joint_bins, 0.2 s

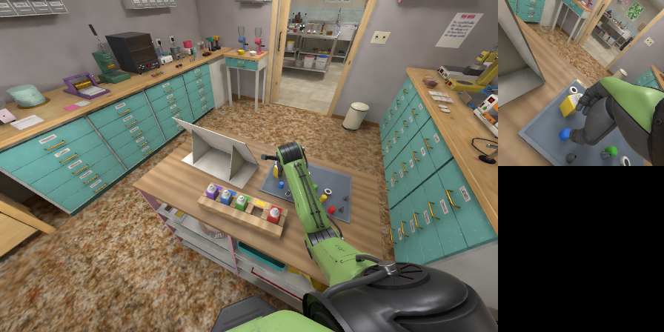R joints 23 19 103 -94 30, 567 -310 135, 0 0 -100, 85 -53 0, 36, tips 15 21 125, 24 72 126, 6 72 125, -10 40 66. Torso joints 769. Base. Head -17 46. Camera 127 -25 686, 66 -21 -72, -30 -95 0

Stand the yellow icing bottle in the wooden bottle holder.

140 129 110 135 126 97 128 128 128 128 128 128 128 128 128 128 128 128 128 128 128 128 128 128
